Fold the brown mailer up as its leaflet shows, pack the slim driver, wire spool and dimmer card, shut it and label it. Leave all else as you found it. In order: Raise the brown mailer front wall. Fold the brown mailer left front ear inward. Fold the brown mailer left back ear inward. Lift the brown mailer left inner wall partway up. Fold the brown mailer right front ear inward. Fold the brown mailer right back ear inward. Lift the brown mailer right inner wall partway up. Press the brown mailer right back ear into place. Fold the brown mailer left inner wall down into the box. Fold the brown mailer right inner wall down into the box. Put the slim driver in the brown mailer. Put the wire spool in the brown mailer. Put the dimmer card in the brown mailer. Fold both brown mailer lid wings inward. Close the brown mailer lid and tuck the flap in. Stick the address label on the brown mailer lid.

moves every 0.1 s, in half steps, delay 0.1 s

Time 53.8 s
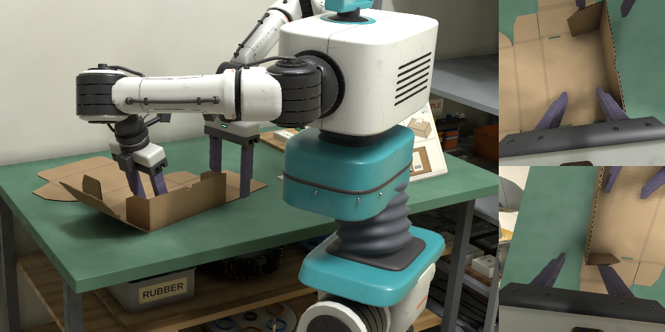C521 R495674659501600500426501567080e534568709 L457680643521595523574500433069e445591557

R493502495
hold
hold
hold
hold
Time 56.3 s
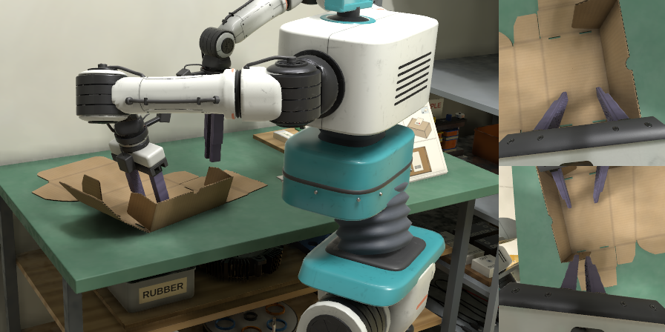C521 R487657671498600500462499592015e542561713 L457680644521595523574500433069e445591557

R486510578501558502500e524498516
R486510578503558503500e523502514
R486514578503556503500e520508514
R483520578500556503500
R481536575500558503500e511538519
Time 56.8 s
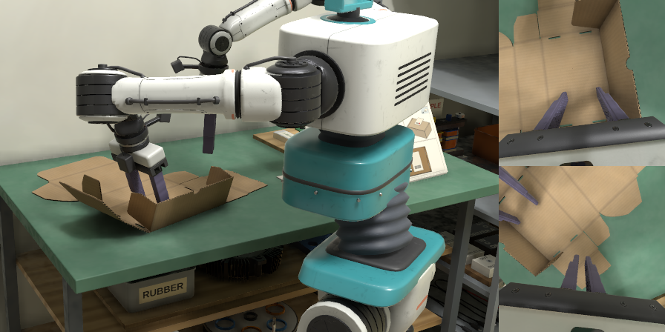C521 R483660692496600502516498599015e548562717 L457680644521595523574500433069e445591557

R481550572501558504500
R481562570500556506500
R478566567501554507500e499558511
R481566551501544504500e495558507
R485560532500530503500e487538498
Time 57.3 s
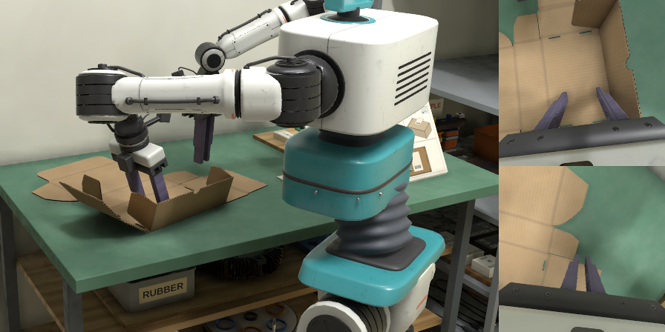C521 R478677710494600505562500578015e548577721 L457680644521595523574500433069e445591557

R488540513500514503500
R493522504
hold
hold
R494506500500498500485
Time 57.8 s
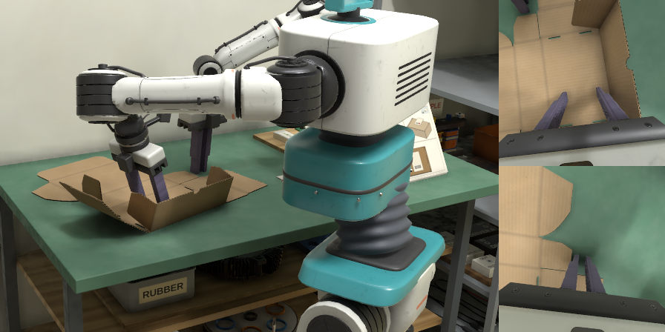C521 R477682711494600505567501574015e546580720 L457680644521595523574500433069e445591557

R493506498
R490504495
R488504492
R485504489
R483504486
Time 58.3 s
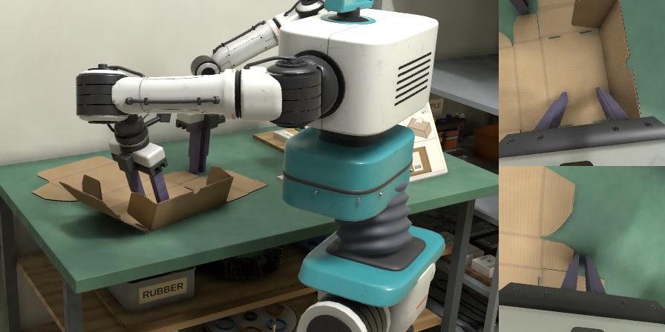C521 R475682710494600505567500574015e545580719 L457680644521595523574500433069e445591557

R484504485
R487504488
R491504492
R491504492
hold
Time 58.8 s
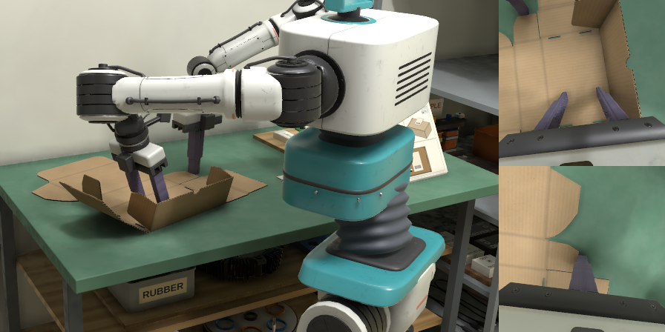C521 R474682709494600506567499574000e543580718 L457680644520595523574500433069e445591557

R491502492
R491500492
R489496491
R489490491
R491486489
R489482488
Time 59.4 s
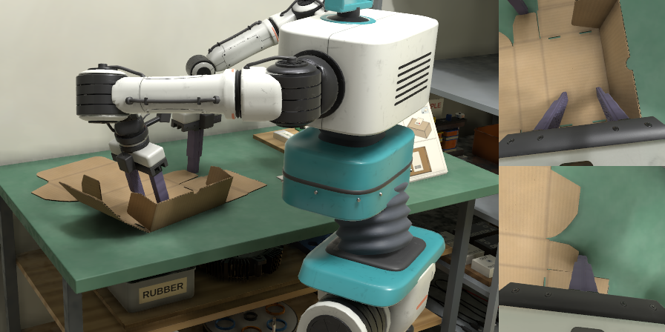C521 R474680708495600506567499574000e543579718 L457680644520595523575500433069e445591557

R487478485
R486476483
R483476480
R482476476
R478476472
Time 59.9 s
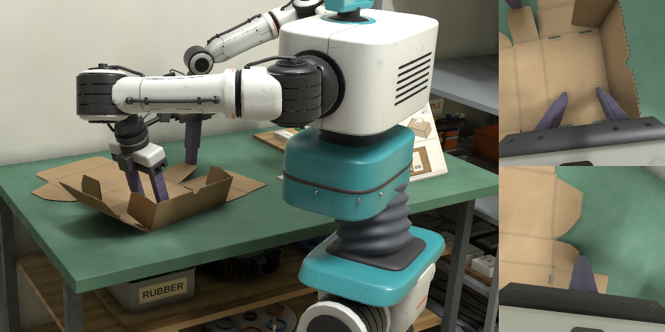C521 R472674707495600506567499574000e542576717 L457680644520595523575500433069e445591557

R474480467
R470484462e477488483
R466492458
R463500455
R468504464498500501500
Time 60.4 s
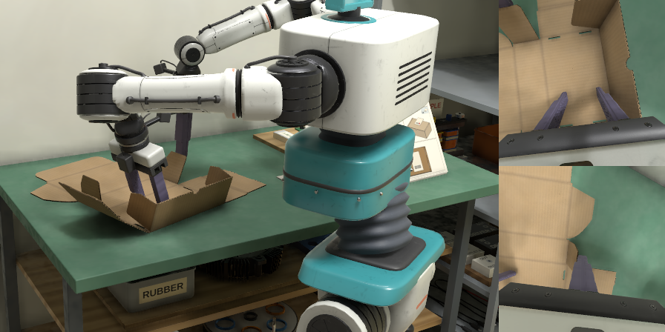C521 R465669698494600505567500574000e536574713 L457680643520595523575500433070e445591557

R468502467
R468510467
R468518469
R471526472
R474532473
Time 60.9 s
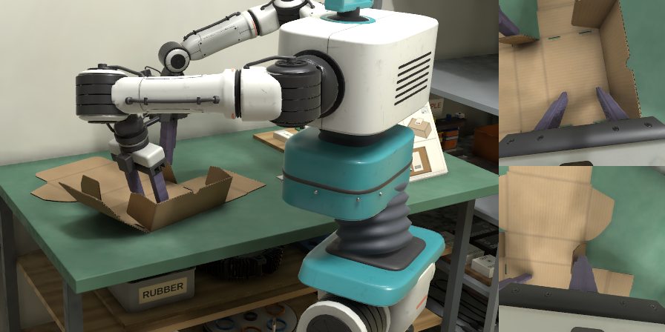C521 R457671689493600505567501574000e529578706 L457680643520595523575500433070e445591557

R479538479
R485538486
R489528494
R497512500e496500495
R511468512e512470514
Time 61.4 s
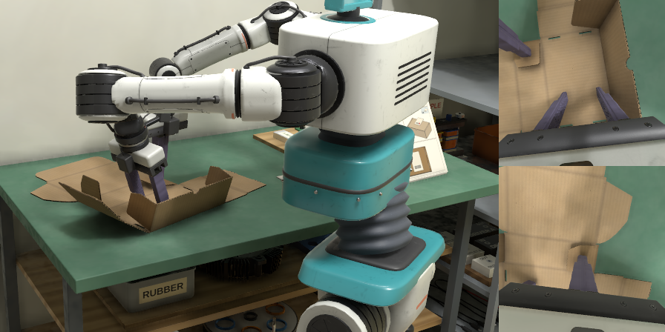C521 R454679686493600505567501574000e525583702 L457680643520595523575500433070e445591557

R525424523499500498500e533450532
R542406527496500495500e544442538
R561416524493500492500e555446542
R585456527493500492500e572462552
R607502531495500494500e581484557
